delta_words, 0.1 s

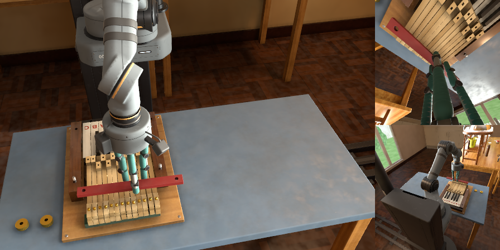R -130 730 602, 0 100 -2, -16 2 99, 35. Base. Camera 840, 0 67 74, 100 0 0

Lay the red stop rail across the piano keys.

R left 24 up 1 away 40 tipaway 1 ccw 2 close 9 B500500500
